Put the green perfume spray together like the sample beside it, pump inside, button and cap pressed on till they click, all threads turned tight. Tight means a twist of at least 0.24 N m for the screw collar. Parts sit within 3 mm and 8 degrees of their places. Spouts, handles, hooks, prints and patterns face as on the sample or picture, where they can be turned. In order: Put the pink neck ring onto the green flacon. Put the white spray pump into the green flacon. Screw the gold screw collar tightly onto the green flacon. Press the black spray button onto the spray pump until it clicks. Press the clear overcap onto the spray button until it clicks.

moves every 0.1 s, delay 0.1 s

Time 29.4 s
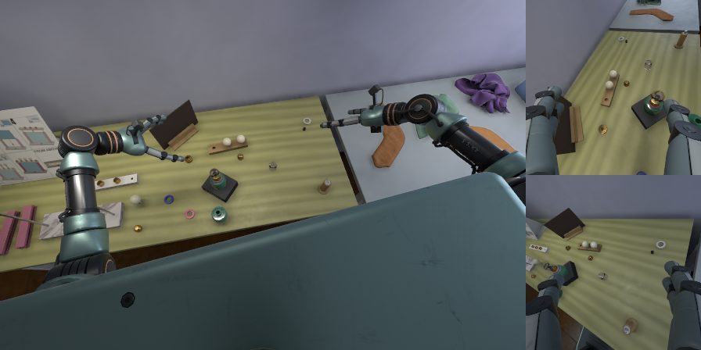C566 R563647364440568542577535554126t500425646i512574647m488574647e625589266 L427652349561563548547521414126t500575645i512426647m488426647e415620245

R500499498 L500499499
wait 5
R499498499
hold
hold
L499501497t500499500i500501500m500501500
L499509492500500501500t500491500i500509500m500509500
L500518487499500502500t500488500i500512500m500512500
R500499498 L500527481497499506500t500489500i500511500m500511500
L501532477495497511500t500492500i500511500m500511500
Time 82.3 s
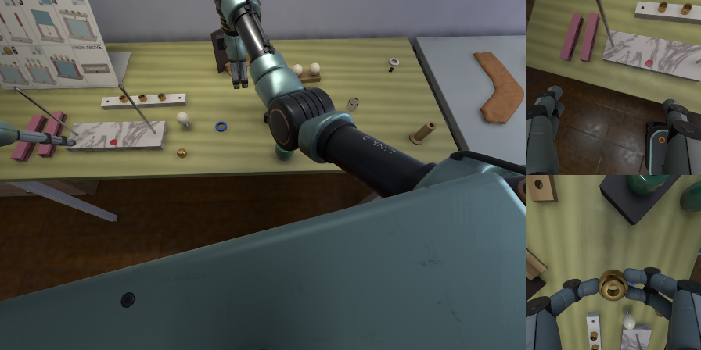C566 R485622382500600497512497401026t500476629i512519631m488520630e517583316 L372607315475591533595517525126t500575646i512426647m488426647e375594231

B445459518
B447461517
B448462517
B451465516
B456468515
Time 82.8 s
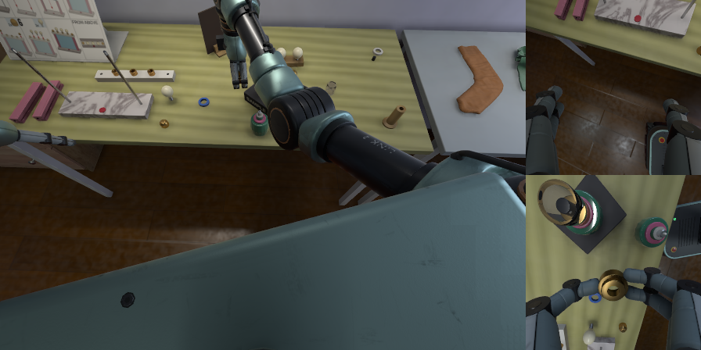C566 R485623382500600497512497401026t500476629i512519631m488520630e519583314 L371607316475591533595517525126t500575646i512426647m488426647e378595228

B462473513
B468476511
B475481508
Ri500494497 B483487506
B491494503
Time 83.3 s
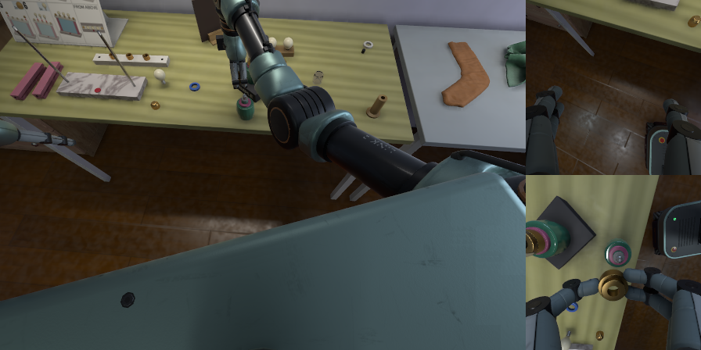C566 R484622382500600497512498401026t500476629i512519631m488520630e518583315 L371607316475591534595518525126t500575646i512426647m488426647e377595229

hold
hold
hold
hold
hold
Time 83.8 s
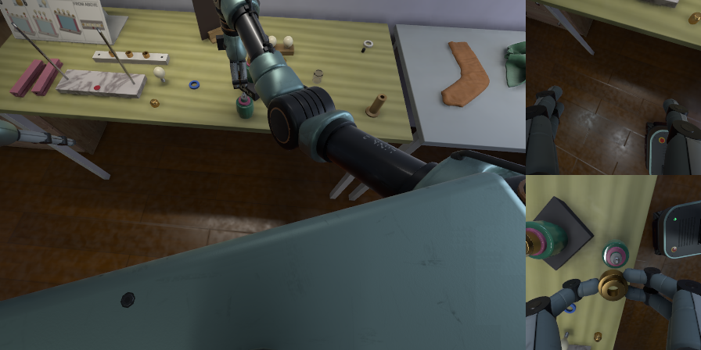C566 R485623382500600497512497401026t500476629i512519630m488520630e519583313 L371608315475591533595517525126t500575646i512426647m488426647e378594227

hold
hold
hold
hold
hold
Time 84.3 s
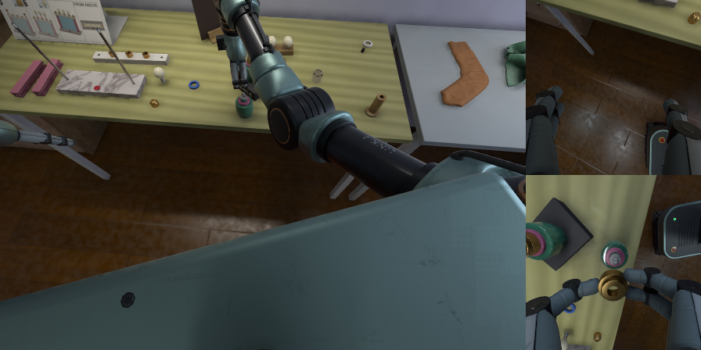C566 R485623382500600497512497401026t500476629i512519630m488520630e519583314 L371608315475591533595517525126t500575646i512426647m488426647e378594228

R502508500 L508501502t500491500i500508500m500509500
R502516501 L515505507501501500500t500488500i500512500m500512500
R502517498 L525510514502504498500t500490499i500511499m500511499
R501512495 L533514519504508496500t500494500i500501500m500498500
R501507495 L538517521507511494500t500499501i500501501m500501501
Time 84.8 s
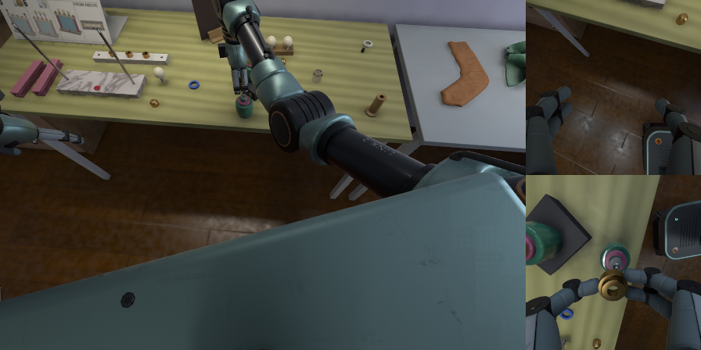C566 R485629381500600497512497401026t500476629i512519630m488520630e519585312 L381612321480590538597513519108t500563646i512438647m488437647e388605234

R501501496 L539517521509513494500t500503500i500503500m500504500
L537516520510513494500t500499499i500504499m500503499
R501499499500499500500 L535514519511513494500t500497499m500502499
L533514518511513495500t500498500i500499500
L531513517511513495500t500495501i500503501m500504501
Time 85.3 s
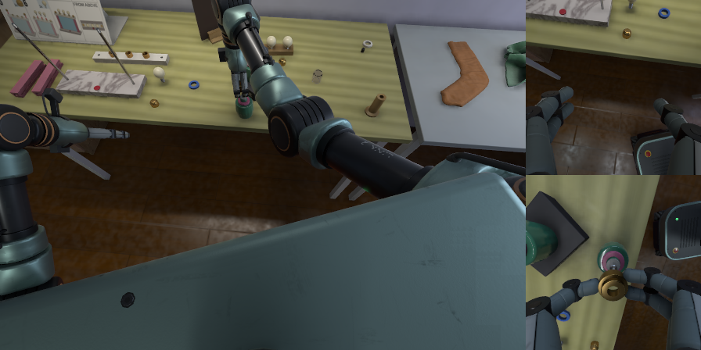C566 R485630381500600497513497401026t500476629i512519630m488520630e519586312 L399620332499584554600502499105t500562646i512441646m488439647e399614234

L531513516512514495500t500501500i500502500m500501500
L530512515512514496500t500497500i500504500m500503500
L529512515511513496500t500500499i500499499m500500499
L529511516511514496500i500498500m500499500
R501499499 L530512516511514495500
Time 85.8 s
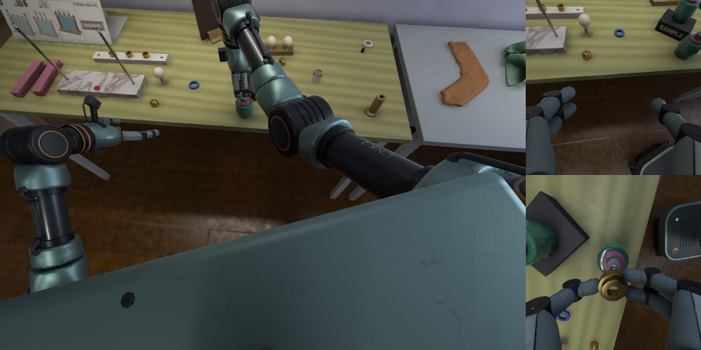C566 R485630381500600497513497401026t500476629i512519630m488520630e519586312 L417628343524569569595497470101t500560646i512442647m488442647e413622231

L530511516510514495500
L530511516510515495500
L531511517510515495500
L532512518509515494500
L533511518508514494500
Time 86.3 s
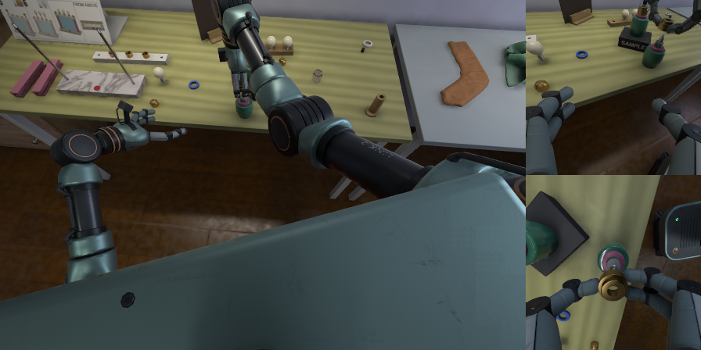C566 R485630381500600497513497401026t500476629i512519630m488520630e519586312 L433634351547554570585496447102t500560645i512441647m488440647e422624235

L535512518509514493500
L537511519509514493500
L539511520509513493500
L541512521509512492500
L541512520509510493500
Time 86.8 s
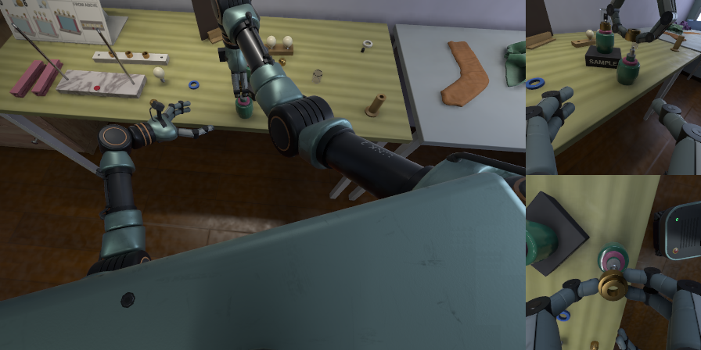C566 R485630381500600497513497401026t500476629i512519630m488520630e519586312 L453641362570534562567495426102t500560645i512441647m488441647e432624247

L537509518508508494500
L532507515507506496500
L527505512505505497500
L521504508503503498500
L515502506
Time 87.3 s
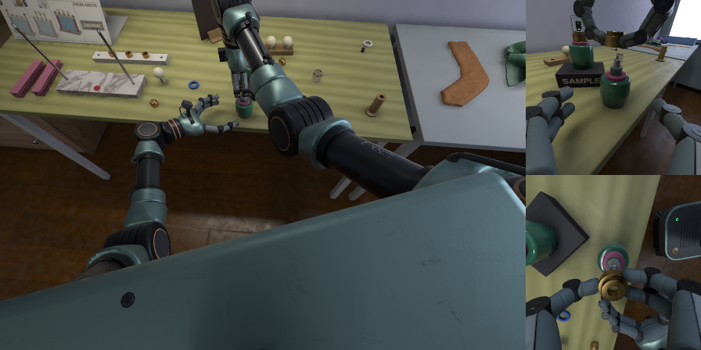C566 R485630381500600497513497401026t500476629i512519630m488520630e519586312 L472645371581519556557499418102t500560645i512441647m488441647e440618262

L508501503
hold
hold
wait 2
L500499499501500500500
L499498499
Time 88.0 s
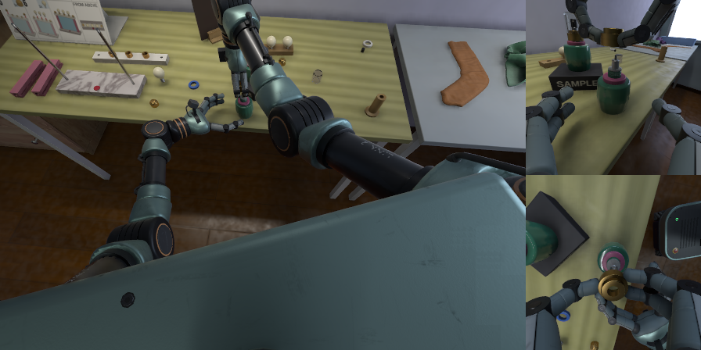C566 R485630381500600497513497401026t500476629i512519630m488520630e519586312 L474646372581519556557500418102t500560645i512441647m488441647e441617263

hold
hold
hold
L508504504t500495500i500505500m500504500
L516508509
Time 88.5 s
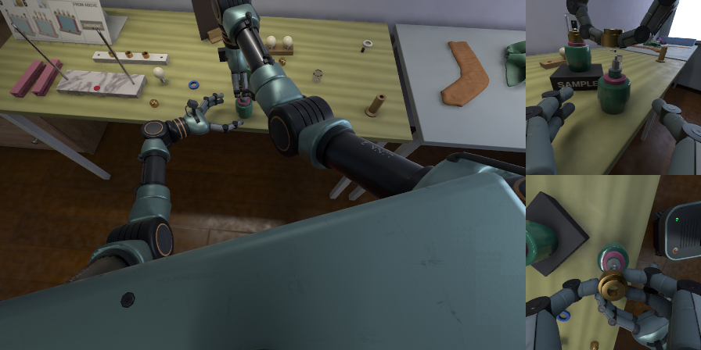C566 R485630381500600497513497401026t500476629i512519630m488520630e519586312 L474646373581519556557500418102t500560645i512441647m488441647e441617263

L520508512m500504500
L520507512t500498500i500505500m500504500
L517504510i500505500m500504500
L512502507t500498500i500505500m500505500
L506500503t500497500i500505500m500505500
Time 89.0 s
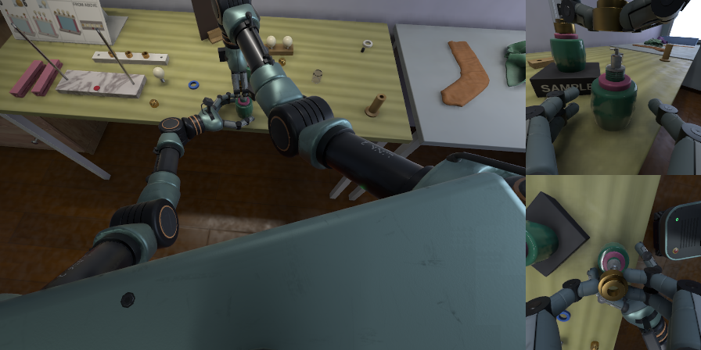C566 R485630381500600497513497401026t500476629i512519630m488520630e519586311 L484650379581519556557500418090t500555645i512449647m488447647e444612271

Lt500496500i500505500m500505500
Li500505500m500505500
Lt500497500i500505500m500505500
Lt500497500i500505500m500505500
Lt500496500i500505500m500505500
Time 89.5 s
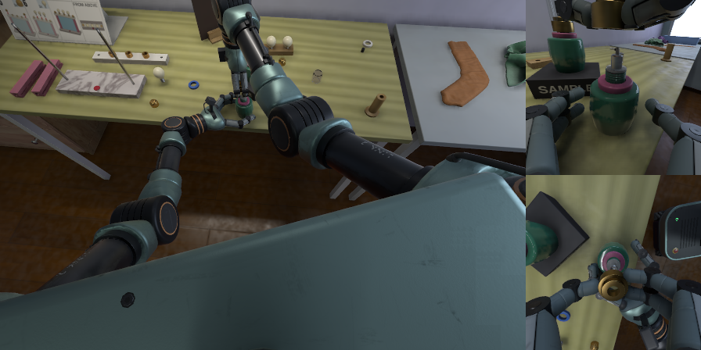C566 R485630381500600497513497401026t500476629i512519630m488520630e519586312 L485650380581519556557500418077t500550645i512456647m488455647e445611272

Lt500496500i500505500m500505500
Lt500496500i500505500m500505500
Lt500496500i500505500m500505500
Lt500495500i500505500m500505500
Lt500495500i500505500m500505500
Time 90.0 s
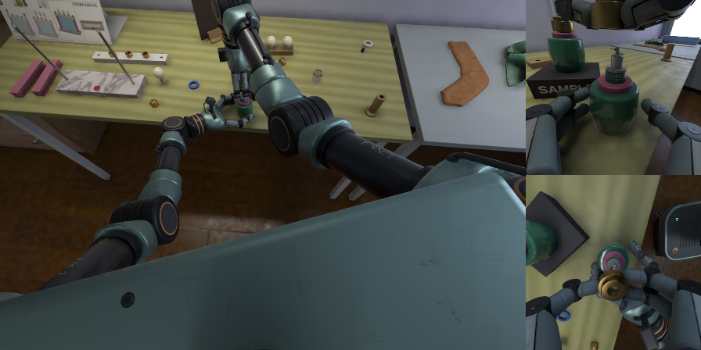C566 R485630381500600497513497401026t500476629i512519630m488520630e519586312 L485650379581519556557500418064t500544645i512463647m488462647e445611272

Rt500505499i500494496 Lt500495500i500505500m500505500
Lt500495500i500505500m500505500
Lt500495500i500505500m500505500
Lt500500501i500501500m500505500
Lt500499500m500501500
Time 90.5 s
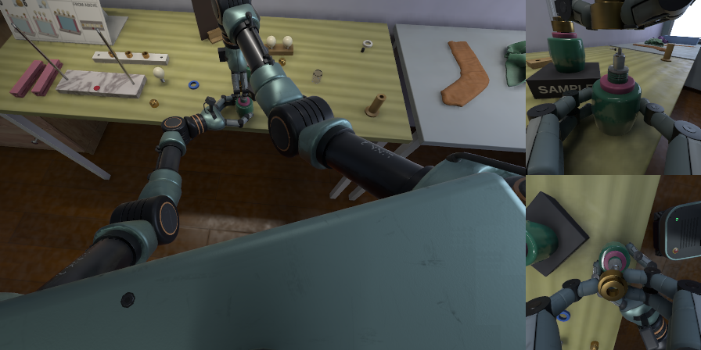C566 R485630381500600497513497401026t500476630i512519630m488519630e519586312 L485650379581519556557500418054t500539645i512467647m488468647e445611272

Lt500488498i500509498m500508498
Lt500474494i500518496m500516496
R502501498501500501500t500509497i500492496m500493497 Lt500465489i500526492m500525492
R505505496502500502500t500514494i500488494m500489495 Lt500467489
R507510495503500502500 Lt500467489i500527492m500526492
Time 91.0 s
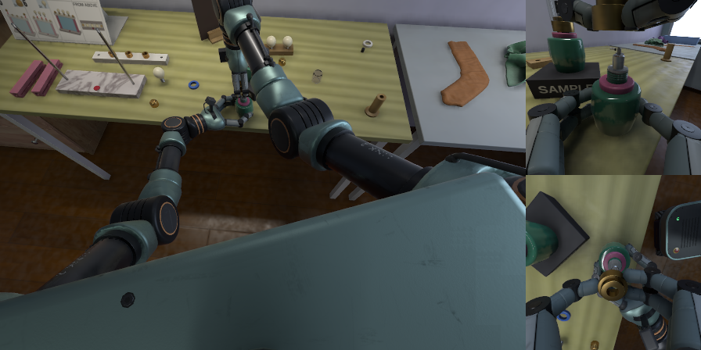C566 R485631380499600499513499401025t500477630i512519630m488519630e520589310 L485650379581519556557500418050t500536645i512469646m488469646e445611272

R506512497t500514494i500487493m500488494
R503512498m500487494
R501509499
R501506499
R501502498
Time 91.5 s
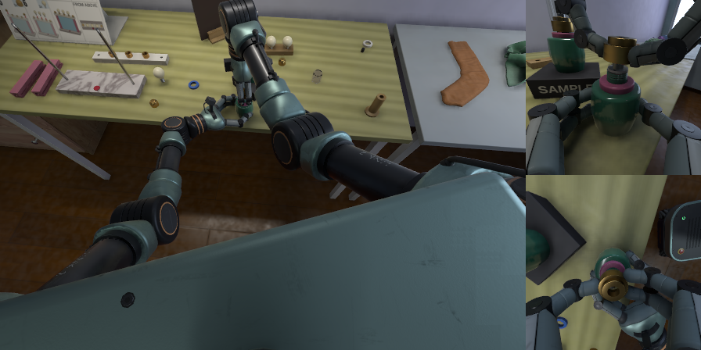C566 R487637380498600500513501401025t500477629i512519630m488519631e521593308 L485650379581519556557500418050t500536645i512469647m488469646e445611272

hold
hold
hold
R500500499
R500501499
R500502499
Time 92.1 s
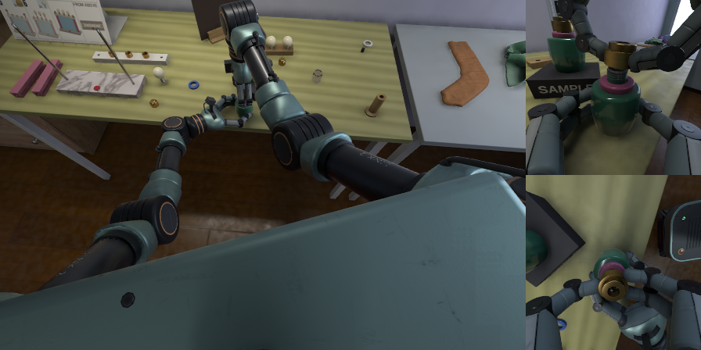C566 R487638379498600500513501401025t500477629i512519630m488519631e521593308 L485650380581519556557500418050t500536645i512469647m488469646e445611272

R500503499
R501504499
R501499499
hold
hold
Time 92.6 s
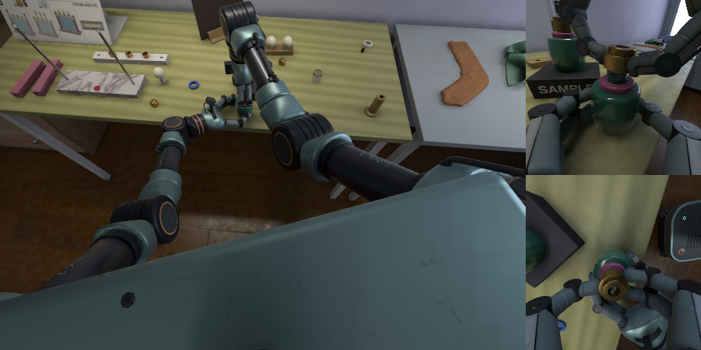C566 R487638380498600500513501401024t500478629i512519630m488519631e521593308 L485650380581519556557500418050t500536645i512469647m488469646e445610273

hold
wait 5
R500500499
hold
hold
R500500498
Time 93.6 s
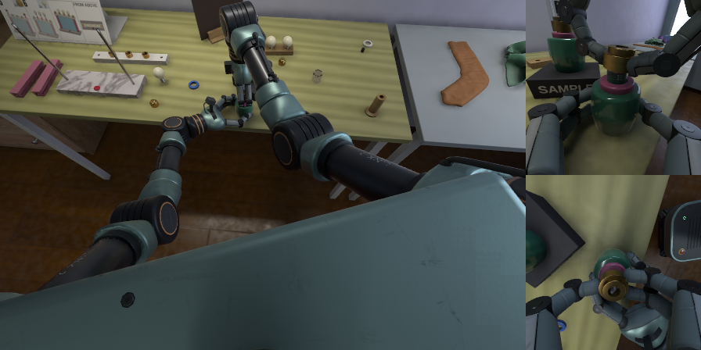C566 R487639380498600501513501401024t500478629i512519630m488519631e521593308 L485650380581519556557500418050t500536645i512469647m488469646e445611273

R501501498
hold
R502500499
hold
R501500500
R500500500
hold
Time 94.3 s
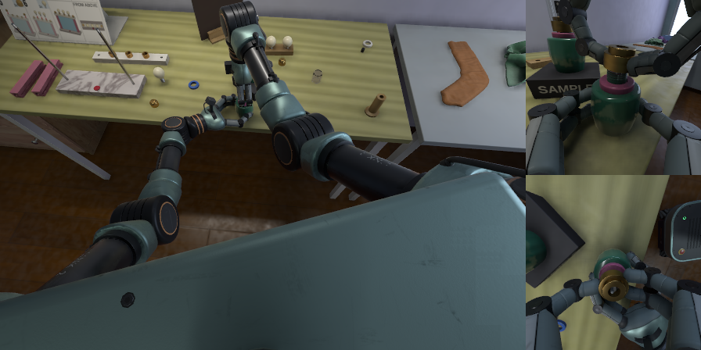C566 R487639380498600500513501401024t500478629i512519630m488520631e521593308 L485650380581519556557500418050t500536645i512468647m488469646e445611273

R500500498
hold
hold
R501501499t500512496i500486493m500486493
hold
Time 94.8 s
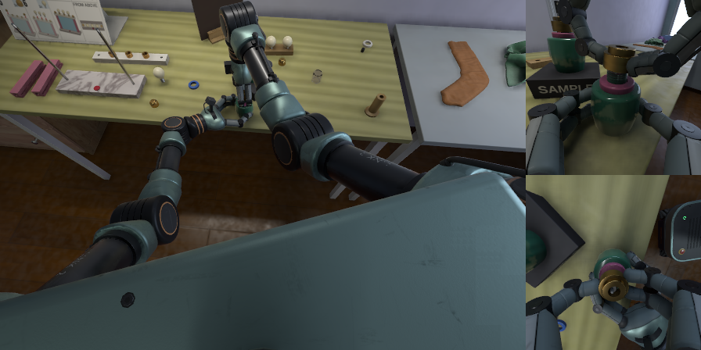C566 R487639380498600501513501401024t500478629i512519630m488519631e521593308 L485650380581519556557500418050t500536645i512468647m488469646e445611273

hold
hold
R501500499
hold
R500500499
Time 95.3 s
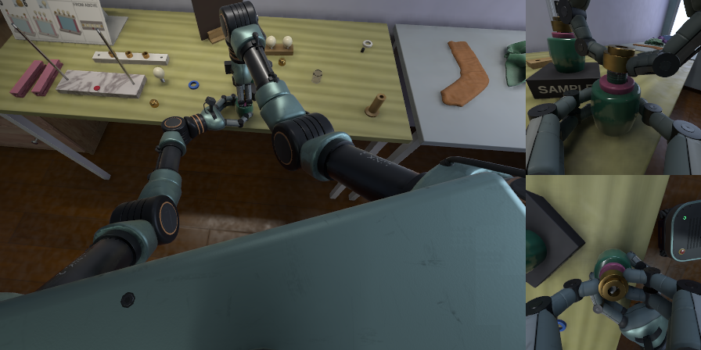C566 R487639380498600501513501401024t500477629i512519631m488519631e521593308 L485650380581519556557500418050t500536645i512469647m488469646e445611273

hold
R500500497
hold
R502500497
R502500499
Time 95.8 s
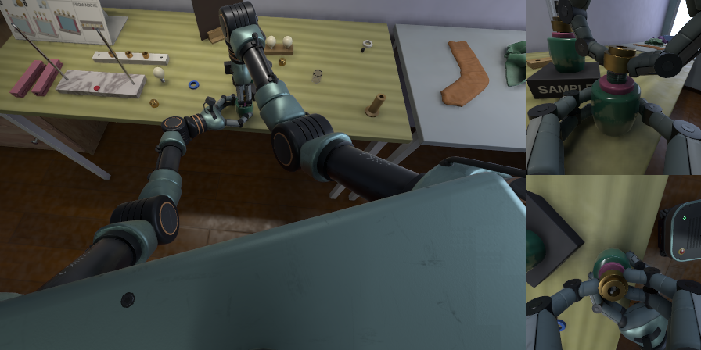C566 R486639379498600501513501401025t500477629i512519631m488519631e521593308 L485650380581519556557500418050t500536645i512469647m488469646e445611273

R502501500
R502500501
R501500501
R500501501
R499500499
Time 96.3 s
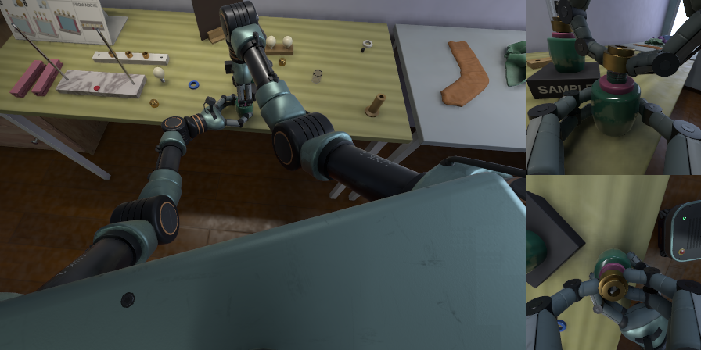C566 R487639380498600501513501401024t500477629i512519631m488519630e521593308 L485650380581519556557500418050t500536645i512468647m488469646e445610273

R499500498
R501500498
hold
hold
hold
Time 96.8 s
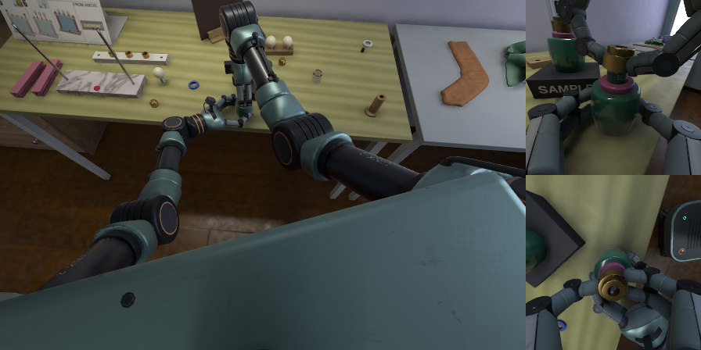C566 R487639380498600501513501401025t500477629i512519631m488519631e521593308 L485650380581519556557500418050t500536645i512469647m488469646e445611273

R501493498
R501486498
R499482499
R498482499
R496486499500500499500
